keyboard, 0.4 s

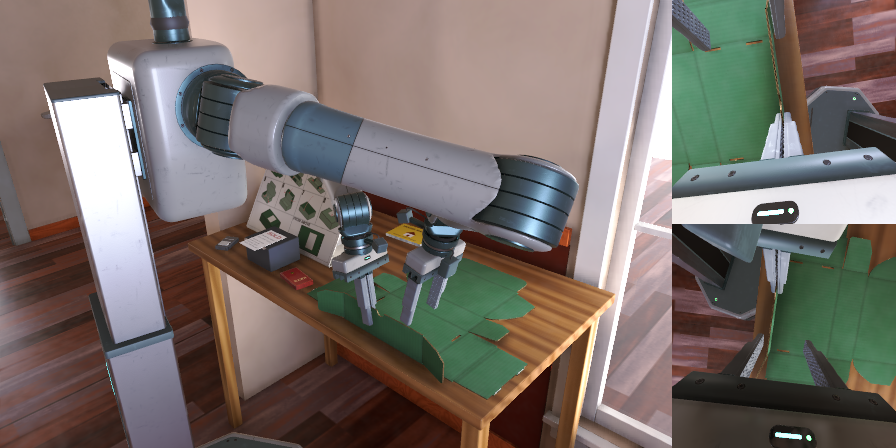R 150 622 943, -16 97 19, 74 -1 67, 75. L 47 687 1013, 12 99 -13, -74 0 -67, 3. Base. Camera 729, -2 41 91, 100 4 0

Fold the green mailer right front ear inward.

R> a34 f3 s85 k2 l2 L> x3
